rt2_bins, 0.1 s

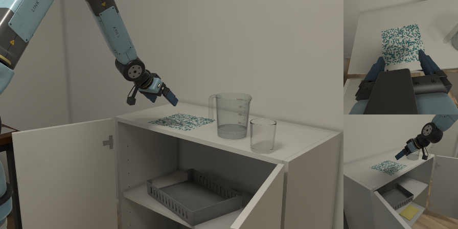R 324 -768 907, 5 -76 -65, -100 -7 0, 94. Camera -685 247 1205, 67 -70 -24, -72 -69 -1

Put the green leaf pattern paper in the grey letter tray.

0 128 126 126 128 128 128 0
